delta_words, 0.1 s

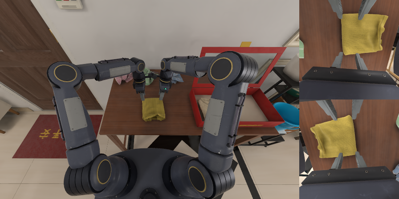R 74 586 449, -12 98 -17, 1 17 99, 40. L -42 589 447, 11 98 -17, -4 -16 -99, 40. Base. Head 0 54. Camera 650, 0 81 58, 100 0 0

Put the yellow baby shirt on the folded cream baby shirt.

R left 6 down 2 tipaway 0 L down 1 away 1 tipnear 1 ccw 2 B500500500 E500500
